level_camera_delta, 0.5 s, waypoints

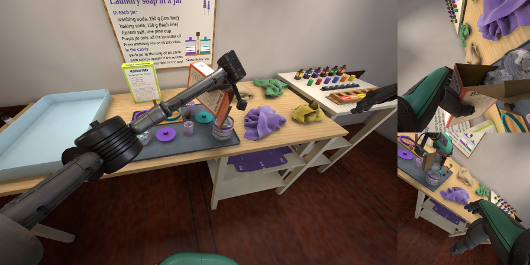R 410 204 233, -1 100 0, -20 0 98, 96, tips 15 -12 123, 21 106 124, 4 106 125, -13 107 122, -28 104 102. L 73 268 540, -49 63 60, -78 -2 -63, 54, tips 15 -5 124, 21 -75 126, 5 -75 125, -12 -75 122, -28 -88 110. Base. Head 3 37. Camera 496, 0 70 72, 100 1 0

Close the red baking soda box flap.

R500500500t500499500i500500500r500500500 L493499506501500500485t498469496i499518496m500511496r500504499l500499499 B500500500
